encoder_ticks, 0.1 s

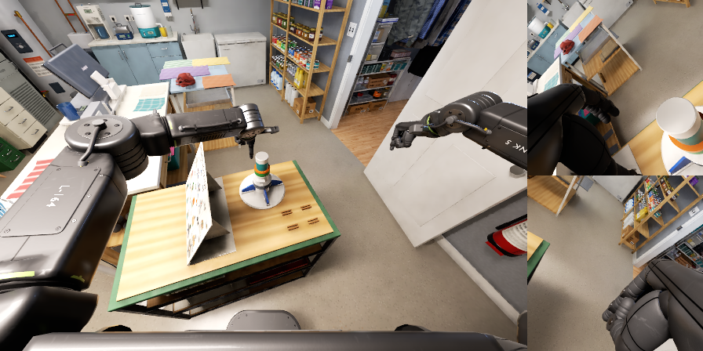R joints 104 73 -105 92 -99 54 -157, 574 -420 389, 0 0 -100, 100 0 0, 0, tips 18 37 67, 14 40 105, 5 37 62, -9 34 56, -19 32 50. L joints 92 16 -101 76 56 -74 85, 645 54 326, 0 2 -100, -96 -29 0, 68, tips 13 1 104, 20 -79 105, 5 -80 105, -8 -34 55, -18 -33 50. Torso joints 939. Base. Head 0 49. Camera 134 -2 757, 66 0 -75, 0 -100 0
3235,2876,856,3089,919,2659,259,0,18,37,67,14,40,105,5,37,62,-9,34,56,-19,32,50,3093,2234,895,2915,2690,1205,3010,68,13,1,104,20,-79,105,5,-80,105,-8,-34,55,-18,-33,50,939,0,0,2048,2047,2601

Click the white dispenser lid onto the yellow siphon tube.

3231,2876,858,3088,918,2658,259,0,18,37,67,14,40,105,5,36,63,-9,34,56,-18,32,50,3213,2341,815,3084,2773,1204,3053,68,13,1,104,20,-80,105,5,-81,105,-8,-35,55,-18,-33,50,940,0,0,2048,2048,2601
